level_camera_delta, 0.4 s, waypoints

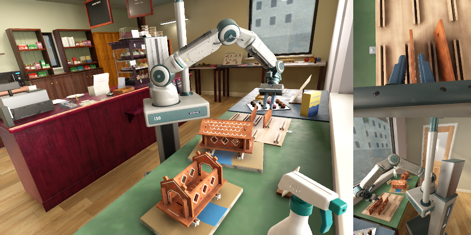R 448 335 958, -33 82 -47, -82 0 57, 20. Base. Camera 431, -3 34 94, 100 10 0

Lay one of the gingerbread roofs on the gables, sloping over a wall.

R497535495500500500500 B500500500
